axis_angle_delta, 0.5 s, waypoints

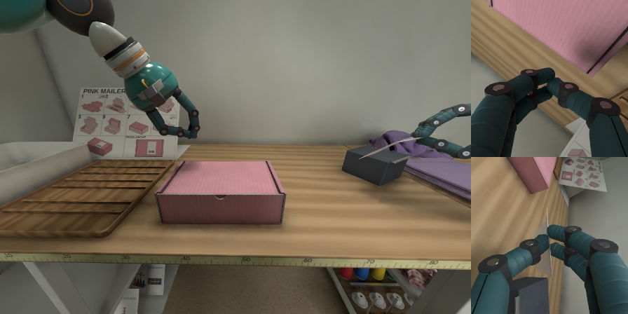R 497 -369 166, 40 85 -33, 38 17 91, 0, tips 0 -7 145, 12 5 146, -12 5 146. L 562 106 161, 44 -39 -81, -24 82 -52, 0, tips 0 6 144, 12 -2 146, -12 -3 146. Base. Head 0 22. Camera 201 -1 242, 93 0 -37, 0 -100 0

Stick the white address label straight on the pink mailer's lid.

right position: -0.9 11.8 0.5; rotation: 0.02 0.01 -1.00 10.4; thumb: 0.0 1.3 -0.6; index: 0.0 -1.0 -0.5; middle: 0.0 -1.2 -0.6
left position: 0.0 0.1 0.0; thumb: 0.0 -0.1 0.0; index: 0.0 0.1 0.0; middle: 0.0 0.1 0.0
base: 0.0 0.0 0.0
